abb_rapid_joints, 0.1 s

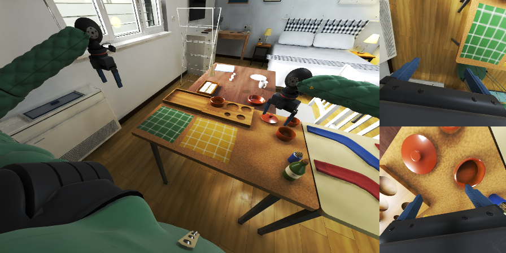R joints 92 36 -93 98 -89 88 -93, 806 -104 91, 0 0 -100, -42 -91 0, 104. L joints -54 79 76 115 93 -112 16, 487 693 240, 0 0 -100, 0 -100 0, 110. Torso joints 561. Base. Camera 132 44 524, 63 35 -69, 48 -88 0
T_ROB_R: MoveAbsJ [91.8,35.8,-93.0,97.7,-89.1,87.7,-93.2], vmax, fine, tool0;
T_ROB_R: g_MoveTo 104.0;
T_ROB_L: MoveAbsJ [-53.6,79.3,75.6,115.1,93.2,-111.8,15.9], vmax, fine, tool0;
T_ROB_L: g_MoveTo 110.0;
Set_torso [560.9];
Set_base [0.0,0.0,0.0];

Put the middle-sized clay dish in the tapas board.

T_ROB_R: MoveAbsJ [91.6,41.1,-93.3,100.7,-89.5,87.5,-95.5], vmax, fine, tool0;
T_ROB_L: MoveAbsJ [-53.7,79.3,75.5,115.1,93.1,-111.7,15.8], vmax, fine, tool0;
Set_base [0.0,0.1,0.0];
